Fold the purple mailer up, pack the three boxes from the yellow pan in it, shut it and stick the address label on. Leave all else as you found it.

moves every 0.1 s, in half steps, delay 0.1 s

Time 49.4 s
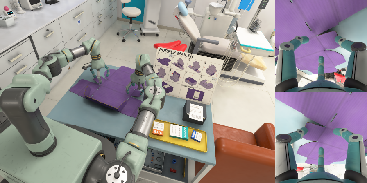C544 R509689450487599506410486541078t500451647i540523647m460523646e526631376 L452689475514599495409515540079t500549647i540477647m460477647e400633422

R481474501t500514498 L519474486t500486498
R484484500t500514498 L517482486t500486498
R488492498t500513498
Lt500488499
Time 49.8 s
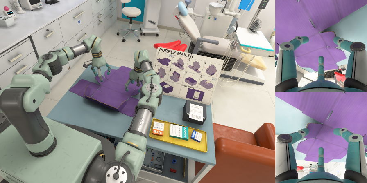C544 R507685451487599506410486540075t500455646i540523647m460523646e524628377 L454685474514599495409514540076t500545646i540477647m460477647e402630422

Lt500489499
Rt500510499
R494502494503500504500 L505502491t500490499
R510496487510500508500t500509499 L490496497500502488500
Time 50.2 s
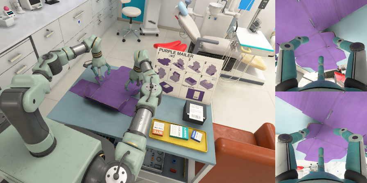C544 R507685451488599506410486540075t500456646i540523647m460523646e524628376 L454685474513599495409514540075t500544646i540477647m460477647e402630422

R526492478519498515500 L473490503501502478500t500491499
R542498471523498524500t500507500 L457496511498502467500
R547506469522498531500t500499501 L451506514493500464500t500500501
R541524475519498531500t500492501 L456524512490500465500t500508501
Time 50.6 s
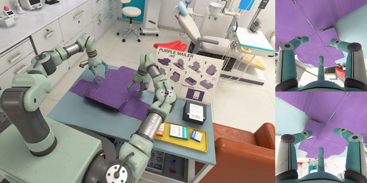C544 R513685447476595518412471537070t500463646i540523647m460523646e543632368 L448685476529595493413529541070t500536646i540477647m460477647e390634422

R531538481516498529500t500491500 L468538508490502469500t500509501
R518542489510498524500t500493500 L482542504490502476500t500507500
R508534493506500517500 L491536500494502483500
R499520497504500509500 L500520496496500491500
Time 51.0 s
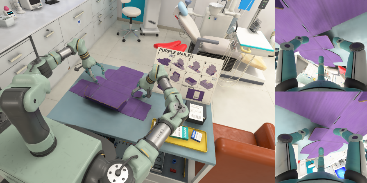C544 R517692446462589524417455533076t500454646i540523647m460523646e551642361 L444692478544589487420545539076t500546646i540477647m460477647e386641421

R494508499503500506500 L505506491498500495500
R483498502 L517496486497500496500
R477496503502500505500 L520496484498500495500
R478494506502500505500 L522496485
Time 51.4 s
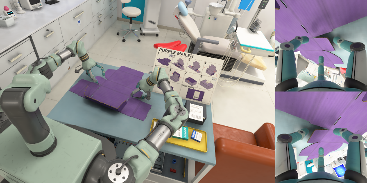C544 R514693446459587525419452533076t500454646i540523647m460523646e551644361 L447693477547587486422549538076t500546646i540477647m460477647e386643421

R484494505503500504500 L516492488499500497500
R484482505 L518480489
R479468504 L521466487
R473456508 L526458482
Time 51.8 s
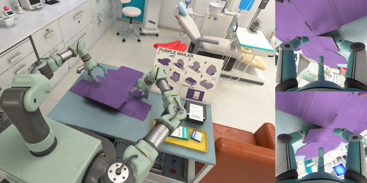C544 R511691448457586526419450532077t500453646i540523647m460523646e550643363 L450691475548586485422550538077t500546646i540477647m460477647e387642421

R470456508 L530456480
R466458511t500501500 L534458480
R463462514501500503500 L539460479499500497500
R457468515503500506500 L542468478497500494500
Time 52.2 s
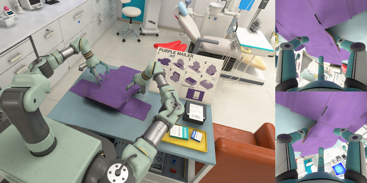C544 R505684451457586526419450532077t500453647i540523647m460523646e546639366 L456684473548586486422550538077t500547646i540477647m460477647e388639422

R457474515504500509500t500502500 L543474476494502490500t500498501
R455484514507498516500 L543482476493502484500
R457492515509498521500 L544492474491502479500
R458502513512498527500t500502500 L541502475490502474500t500498500
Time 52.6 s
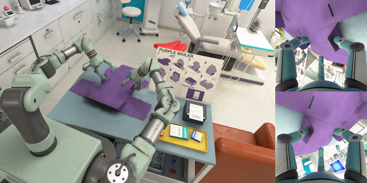C544 R497680454449581529424442530077t500453647i540523647m460523646e542640368 L464680469556581481427558537077t500547647i540477647m460477647e391640422

R463508514514498528500 L538510478489502471500
R470516508514498528500t500502500 L529516482488502473500t500498499
R478516506511498522500 L522516485490502476500t500498499
R491508500506500510500 L509506491495500488500
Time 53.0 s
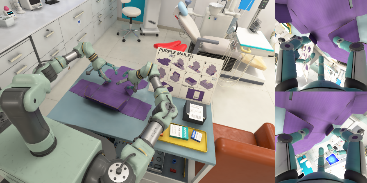C544 R491683457436569534434428524076t500455647i540523647m460523646e541649367 L470683466568569475439572533076t500545647i540477647m460477647e391647421

R506492494499500497500 L497490498503498504500
R524472486493502480500 L476472507509498521500
R539460479486502467500 L459462512514498533500
R552458469483504461500 L445460517517498539500t500501500
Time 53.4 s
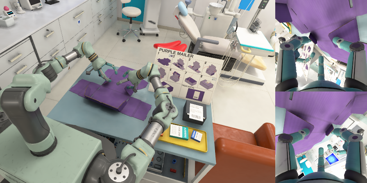C544 R494680456443576532428435526075t500455647i540523647m460523646e542644368 L467680468562576478433565535075t500544646i540477647m460477647e391643422

R558464461479504461500t500499500 L436464517518498542500
R560466442475502463500 L422464504512498544500t500501500
R558466425471500466500 L409466490507498545500t500501500
R558484409475500470500t500499500 L397484479504498539500
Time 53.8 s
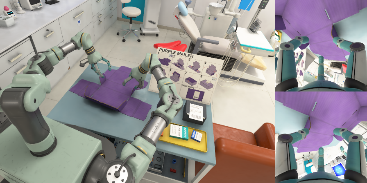C544 R505674446463591520416458535076t500455647i540523647m460523646e545630366 L453674470540591486418542538076t500545646i540477647m460477647e387631422

R557508401480502475500 L391508474506500531500
R558532395485502478500 L388530472507500524500
R558540397488500480500 L387540473508500523500
R558542397490498481500 L387544473507500520500
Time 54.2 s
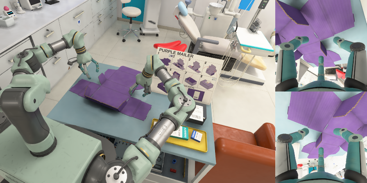C544 R516678428478597511412475540076t500454647i540523647m460523646e557627357 L432678466523597490411525539076t500546646i540477647m460477647e371629419

R556542403491500483500 L393542475508500518500
R539528430493500487500 L427526482505500512500
L465512489
hold
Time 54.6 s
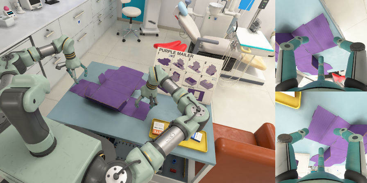C544 R524684415486599507410484540076t500454647i540523647m460523646e565628348 L417684463515599494410516540076t500546646i540477647m460477647e359631415

hold
R501498498
hold
hold
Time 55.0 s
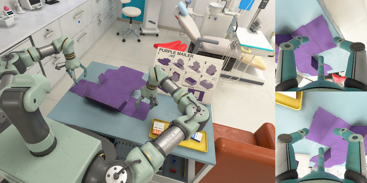C544 R524684415486599507410485540076t500454647i540523647m460523646e565628348 L417685463515599493410516540076t500546646i540477647m460477647e359631415

L502494497
hold
hold
hold
hold
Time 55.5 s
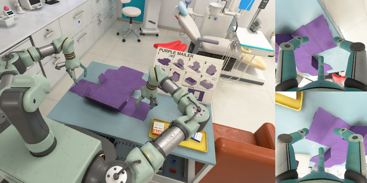C544 R524684415486599507410485540076t500454647i540523647m460523646e565628348 L417684463515599493410516540076t500546646i540477647m460477647e359631415

R499526502 L503524495502500501500
R498552503 L506550497
R497566505499498502500 L507564495
R494554506 L509554496
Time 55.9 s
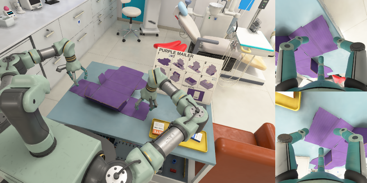C544 R524692416486599506410484540076t500454647i540523647m460523646e564632349 L418692463514599494410516540076t500546646i540477647m460477647e360635415

R493536505 L510536494
R489520503 L512520491
R485508503 L518506489
R479500504 L521500487
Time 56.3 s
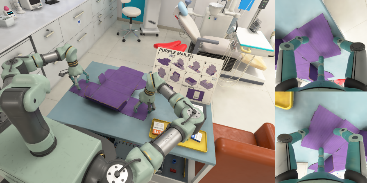C544 R522697417485599506409484539076t500453647i540523647m460523646e563636351 L420697462515599494410516540076t500546646i540477647m460477647e360638416

R478498506 L520498488
R481500505 L517498491
Rt500505500 L513498493t500495500
R493498501t500508500 Lt500493500
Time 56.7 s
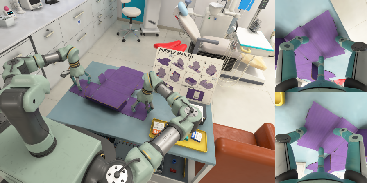C544 R519697418486599506410485540081t500447647i540523647m460523646e561635353 L422697461514599495409515540081t500553647i540477647m460477647e362638416

R496494500t500510500 L507492495t500490500
R496488500t500512500 L507486495t500489500
R493480501t500513499 L508480493t500487500
R492474498t500515499 L508474490t500486499
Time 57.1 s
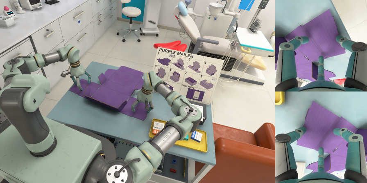C544 R519696419486599506410485540081t500447647i540523647m460523646e561635353 L423695461514599495409515540081t500553647i540477647m460477647e362637416

R490472497t500516499 L508472490t500484499
R489470499t500517498 L509470491t500483498
R490470501t500518498 L511470492498500499500t500482498
R487470502t500518498 L512472491t500481498
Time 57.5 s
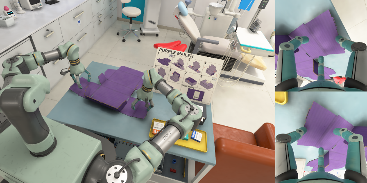C544 R519691419486599506410485540079t500449647i540523647m460523646e561632353 L423691461514599495409514540080t500551647i540477647m460477647e362635416

R485474503t500519497 L515474490t500481498
R482474504 L518474487t500481498
R481476505t500518497 L521476487t500482497
R479478504t500518497 L521480487t500482497
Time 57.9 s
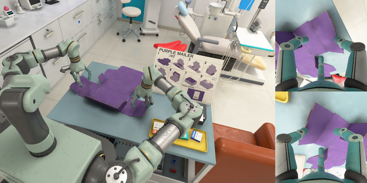C544 R517686419487599506410485540077t500453646i540523647m460523646e560629354 L424686460513599495409514539077t500548647i540477647m460477647e363632417

R484486505 L518488489
Rt500516498
hold
hold
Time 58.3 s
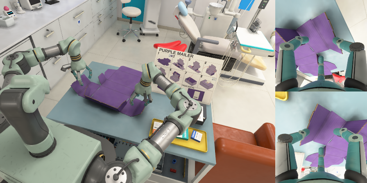C544 R516684420487599506409486540074t500457646i540523647m460523646e559627355 L426684459513599495409513539074t500543646i540477647m460477647e364631417

Rt500512499 L506506494
Rt500511499 Lt500488498
R497504498502500505500t500510499 L503504495496502495500t500489499
R509498491506500515500t500510499 L490498501493502487500t500490499
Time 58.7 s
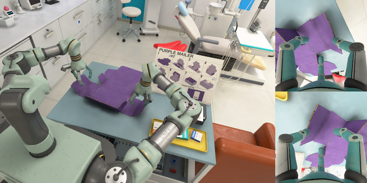C544 R516684420487599506410486540074t500457646i540523647m460523646e559627355 L426684459513599495409513540074t500543646i540477647m460477647e364631417

R527494485510500524500 L473492508489502475500
R539498479514498533500t500508499 L460496514485500466500t500492499
R546504475516500537500t500496500 L452504517484500463500t500505501
R543518476518500538500t500490501 L455518514484500463500t500511501
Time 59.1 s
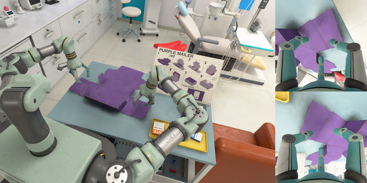C544 R521684418471595512413468538069t500465645i540523647m460523646e568633345 L420684462529595487413532538069t500535646i540477647m460477647e358634415

R537530479517500535500t500490501 L464530512486500464500t500511501
R527542485513500530500t500493501 L475540509487500470500
R518542492511500525500 L483542506490498476500
R509532496507500516500 L492530502494500485500
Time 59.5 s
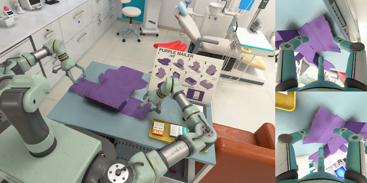C544 R526690415453586521422448535076t500454647i540523647m460523646e574645335 L415690464547586479422551535076t500546646i540477647m460477647e355641413

R502514497 L499514497
R488500500503500504500 L511500492500500496500
R481496505502500505500 L518496487497500496500
R478496506502500505500 L521496487498500495500
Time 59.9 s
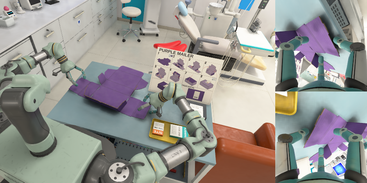C544 R525692416449583523424444533076t500454647i540523647m460523646e574648334 L416692463551583478424555534076t500546646i540477647m460477647e355643413

R480496507 L522496489497500496500
R482490511501500503500 L523490492
R482484515 L527482497
R479476521 L531474497t500499500
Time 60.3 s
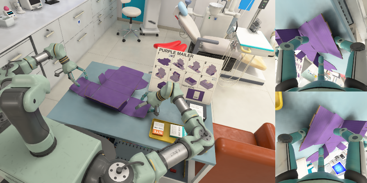C544 R522691418447582523425443533077t500453647i540523647m460523646e572648337 L420691462552582477425557533077t500547647i540477647m460477647e356643413

R477470521t500501499 L534470496
R476466523 L534466496
R474464522 L535464494
R473466519t500501500 L535466490
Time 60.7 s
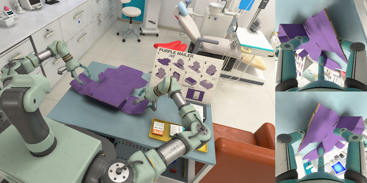C544 R518686423447582523425443533076t500454646i540523647m460523646e569645342 L427686462552582477425557533077t500546647i540477647m460477647e360641415

R468468516 L537468486
R466472515 L538472482
R463474514t500502500 L538472482t500498500
R465468513 L536468481
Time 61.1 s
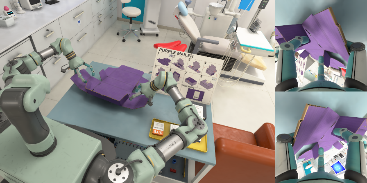C544 R512681426447582523425443533077t500453646i540523647m460523646e566642346 L433681460552582477424557533077t500547647i540477647m460477647e362640416

R466462511 L535462483
R465458513503500502500 L536458481499500497500t500496500
R465460513504500505500t500504501 L537460479498500495500
R460466514503500506500t500505501 L539464479498500492500t500496500
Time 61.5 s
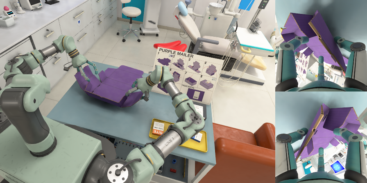C544 R506674429447581523426442533077t500453647i540523647m460523646e563639350 L439674458553582477425557533077t500547647i540477647m460477647e364637417

R460468514502500508500 L541468479496500491500t500496500
R457472515504500509500 L542474478496500491500
R459476516504500509500 L544478479496500491500
R456482517504500509500t500502499 L546482475498500492500
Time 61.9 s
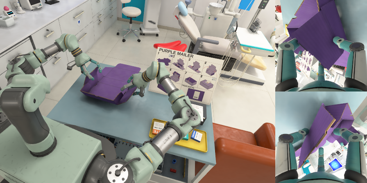C544 R498669432443578525429438532076t500455647i540523647m460523646e560639354 L447670454557578475428562531076t500546647i540477647m460477647e366638418

R454488518505500507500 L548486476498500492500
R452494517503500506500 L549492474497500494500
R454498518503500506500 L548498476497500494500
R457502515 L542502478t500497499
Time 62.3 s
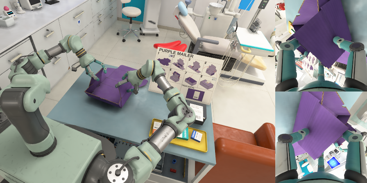C544 R490668436440575526431434530076t500454647i540523647m460523646e555640358 L455668451560576474430565530077t500547647i540477647m460477647e370639419

R468504512 L533502482
R487500502 L513500489
R511496492 L490496501t500497500i498501500m502501500
R539496480499500497500 L462496515501500503500i500500499m500501500
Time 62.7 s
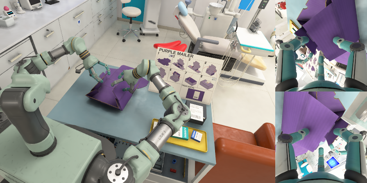C544 R486669437439575526432433530075t500455646i540523647m460523646e553640360 L458669449561575473431566530075t500544646i540477647m460477647e371640419

R558498470498500495500 L444498522502500505500i500500499m499500500
R569504467498500492500 L433504526505500507500i501499500m499500500
R570508466496500491500t500499500 L431506525506500510500t500501500
R557494459493500487500 L432494515507500513500
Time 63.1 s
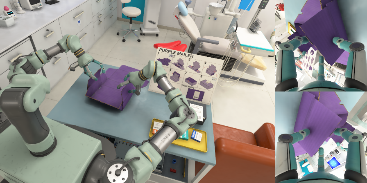C544 R498669432442578525429437531074t500457646i540523647m460523646e560639354 L447669454557578475429563531075t500545646i540477646m460477647e366638418

R544472454491500483500t500498500 L440472501506500517500t500501500
R524440461490500476500t500498500 L457440490510500524500t500501500
R507424474488500473500 L481422485512500527500
R497438489491500479500 L496436486
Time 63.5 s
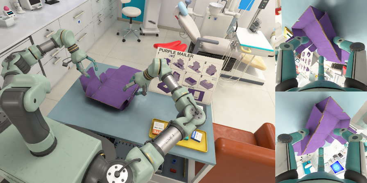C544 R504662426453586521421449534076t500454646i540523647m460523646e562628352 L438662454547586480421551534076t500546646i540477647m460477647e363629417

R497468494 L501468494506500510500
L501494498501500503500
hold
L502498497
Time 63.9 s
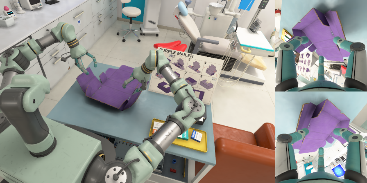C544 R503658425457588519419453536076t500454646i540523647m460523646e560624353 L438658454543588481419547535076t500546646i540477647m460477647e365625417

hold
hold
R497498496505484498500t500505500i496497500m504498500 L505498496501500503500
R495502497509470496500 L508500498503500506500
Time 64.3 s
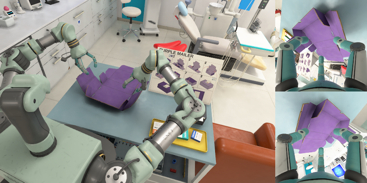C544 R503658425457588518418453534074t500455646i539523647m461523646e560624353 L438658454543589482419547535076t500546646i540477647m460477647e365625417

R493504496511458492500t500505500i496497500m504498500 L513500498504500509500
R491502495512458491500t500504499i495497499m505497499 L513500498504500509500
R491500495514456492500t500511498i486492497m514492497 L511498497503500506500
R492502493513458493500t500503500i496498500m504498500 L509500496503500506500
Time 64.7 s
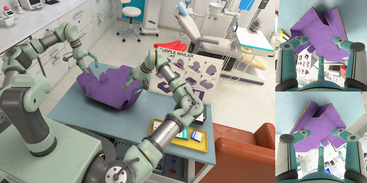C544 R502659425457589514411456507057t500463645i531518646m468518645e558622355 L440659454538591483417541536076t500546646i540477647m460477647e367624417

R492502493511456492500t500497501i503502501m497502501 L511500497503500506500
R492502493511458492500 L512500495504500509500
R491502495512458491500 L513500498504500509500
R491502495513458493500i502501500 L511500497504500509500
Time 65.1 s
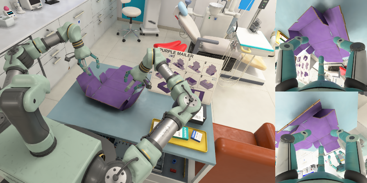C544 R500660424458590508410460480062t500460646i533519647m466520646e556621357 L442659454533593485415536537076t500546646i540477647m460477647e370622418

R492502493513456493500 L511500497502500508500
R492502493513456493500 L511498497503500506500
R492502493512458491500 L511500497503500506500
R490502494512458491500 L511500497505500507500
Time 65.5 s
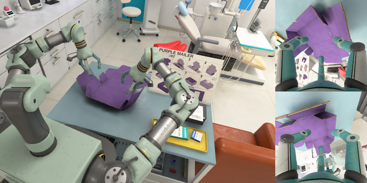C544 R499661424461592505418467453064t500460646i534520647m466520646e553619358 L444660454529595487413532538076t500546646i540477647m460477647e373621419

R490502494511458492500 L512500495504500509500
R491502495513458493500 L511500497504500509500
R492502493513458493500 L513500498502500508500
R492502493512458491500 L513500498503500506500
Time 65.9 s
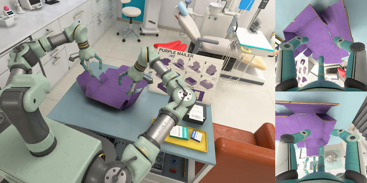C544 R497662423464593502433475430064t500460646i534520647m466520646e551617360 L446660454524596489412526539076t500546646i540477647m460477647e376619419

R490502492512456491500 L512500495503500506500
R492500493511456492500 L511500497505500507500
R492502493513458493500 L511500497504500509500
R492502493513458493500 L513500498504500509500
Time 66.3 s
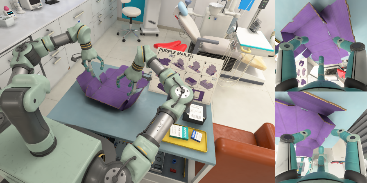C544 R496662422469595499453484413064t500460646i534520647m466520646e549615361 L448661454519598491410521539076t500546646i540477647m460477647e380618419

R491502495513458493500 L511500497502498508500
R490502492511456492500 L511500497503498506500
R490502492512458491500 L511500497505500507500
R490502492512458491500 L511500497505500507500
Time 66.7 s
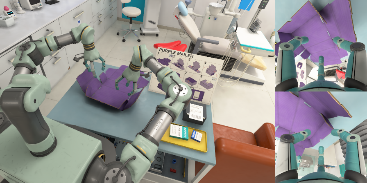C544 R494663422474597499478493403064t500460646i534520647m466520646e547614362 L450662455515599493409516539076t500546646i540477647m460477647e383617420

R490502494513458493500 L511500497504500509500
R492502493513456493500 L512500495502500508500
R492502493511456492500 L512500495502500508500
R492502493511458492500 L511500497503500506500
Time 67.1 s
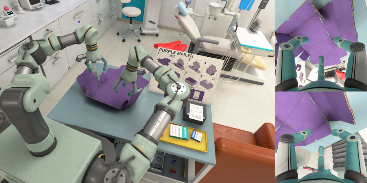C544 R493664421479598500505501400064t500460646i534520647m466520646e545612363 L451662454510599495409511539076t500546646i540477647m460477647e387615420

R490502492511458492500 L511500497505500507500
R490502492513458493500 L511500497505500507500
R490502492514458492500 L511500497504500509500
R492502493513458493500 L511500497502500508500
